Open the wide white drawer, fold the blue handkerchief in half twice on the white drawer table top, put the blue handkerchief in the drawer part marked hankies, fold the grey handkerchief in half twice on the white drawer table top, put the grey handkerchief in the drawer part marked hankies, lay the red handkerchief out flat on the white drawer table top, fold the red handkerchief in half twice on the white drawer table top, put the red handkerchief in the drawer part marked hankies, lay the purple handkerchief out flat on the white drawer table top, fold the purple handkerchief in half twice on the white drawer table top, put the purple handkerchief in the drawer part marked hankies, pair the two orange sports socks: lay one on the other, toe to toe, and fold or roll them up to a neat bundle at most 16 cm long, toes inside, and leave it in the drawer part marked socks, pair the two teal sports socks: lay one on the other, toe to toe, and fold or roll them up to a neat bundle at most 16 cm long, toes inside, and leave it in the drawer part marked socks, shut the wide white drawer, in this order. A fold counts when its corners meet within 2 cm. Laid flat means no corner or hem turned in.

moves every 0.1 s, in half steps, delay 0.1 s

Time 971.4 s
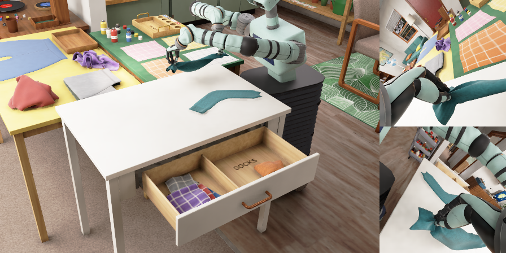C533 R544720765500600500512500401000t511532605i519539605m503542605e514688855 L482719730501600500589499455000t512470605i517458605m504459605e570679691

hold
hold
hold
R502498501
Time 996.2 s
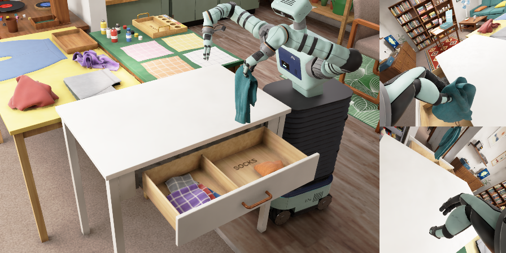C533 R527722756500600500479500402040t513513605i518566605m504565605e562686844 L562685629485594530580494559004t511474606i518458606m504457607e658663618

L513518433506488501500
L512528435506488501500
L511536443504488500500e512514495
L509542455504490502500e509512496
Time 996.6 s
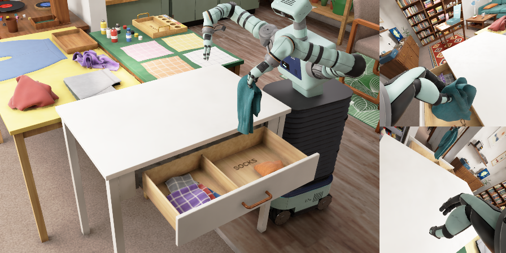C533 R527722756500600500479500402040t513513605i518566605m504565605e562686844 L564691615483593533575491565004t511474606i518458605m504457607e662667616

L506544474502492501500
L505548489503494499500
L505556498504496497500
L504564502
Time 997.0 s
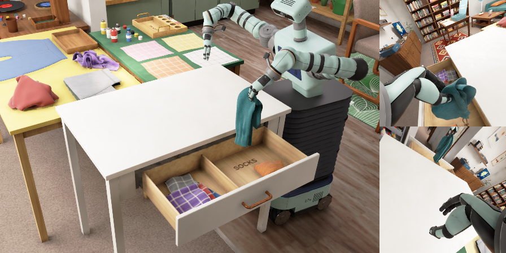C533 R527721756500600500479500402040t513513605i518566605m504565605e562687844 L565704609481592535571488569004t511474606i518458605m504457607e665671614

L504566502501498498500
L504566500504498497500
L503566499504498497500
L499562497504500497500
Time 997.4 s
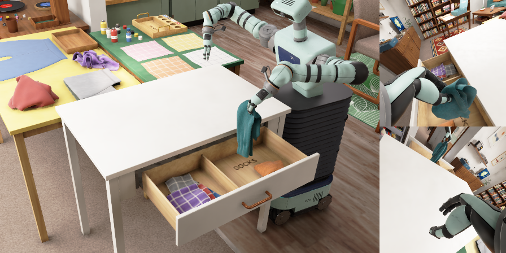C533 R527722756500600500479500402040t513513605i518566605m504565605e562687844 L565717609482592536570486570004t511474606i518458605m504457607e665674613

L498546499504500497500
L500530500502500496500
L502514501501500498500
hold
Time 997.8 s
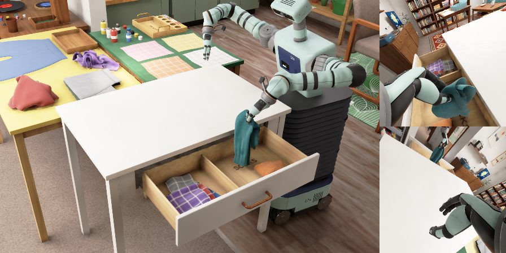C533 R527722756500600500479500402040t513513605i518566605m504565605e562687844 L565727609485591538570483569004t510474606i518458605m504457607e663676612

L502496501
hold
hold
hold
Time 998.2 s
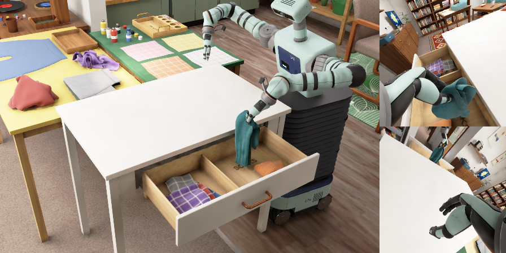C533 R527722756500600500479500402040t513513605i518566605m504565605e562687844 L565727609484591538570483569004t510474606i518458605m504457607e663676612

L501496503
hold
hold
hold
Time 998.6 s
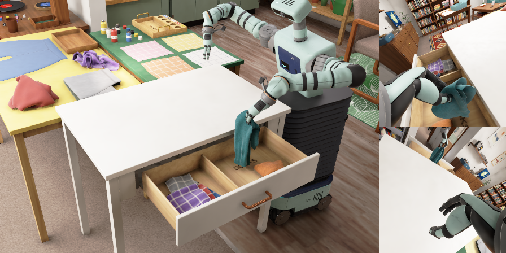C533 R527722756500600500479500402040t513513605i518566605m504565605e562687844 L565727609484591538570483569004t510474606i518458605m504457607e663676612

hold
hold
hold
L498502499501500498500
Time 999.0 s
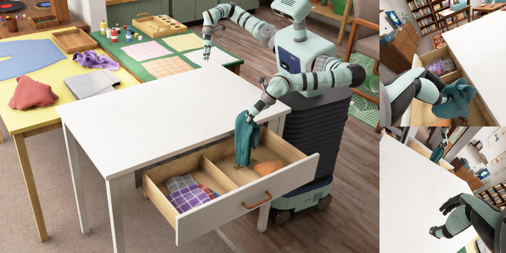C533 R527722756500600500479500402040t513513605i518566605m504565605e562687844 L565727609484591538570483569004t510474606i518458605m504457607e663676612

L494510495
L489518490504500497500e472494502
L486520484504500496500e468496502
L482516482503500495500
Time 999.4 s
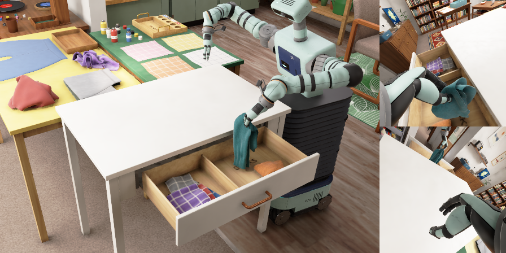C533 R527722756500600500479500402040t513513605i518566605m504565605e562687844 L562731607487591540570479569004t510474606i518458605m504457607e658675613

L480516481502502496500
L479514480504502497500
L480514481504502497500
L480516481501504498500
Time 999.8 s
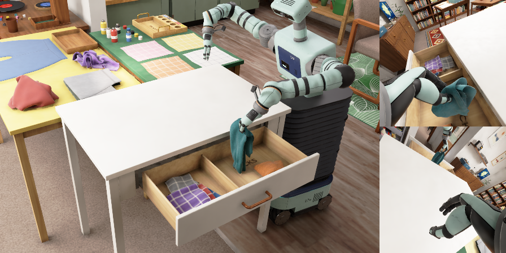C533 R527722756500600500479500402040t513513605i518566605m504565605e562687844 L558735603490590543570476567004t510474606i518458605m504457607e652677613

L482518482
L482520482500502500500
L482520482500504500500
L482518482500504500500
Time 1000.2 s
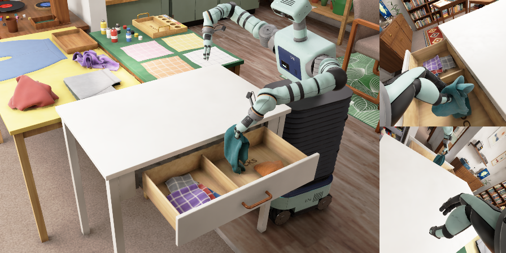C533 R527722756500600500479500402040t513513605i518566605m504565605e562687844 L553740598493590544572474565004t510474606i518458605m504457607e644681613

L484518483499504502500
L483520485
L483520485499504502500
L484520483497504501500
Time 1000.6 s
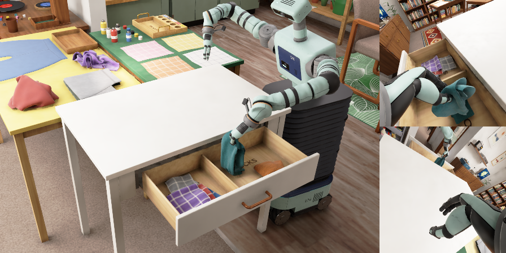C533 R527722756500600500479500402040t513513605i518566605m504565605e562687844 L549745594493590544574475563004t511474606i518458605m504457607e640684613

L483518485
L487514489499502502500
L492510494
L497502496
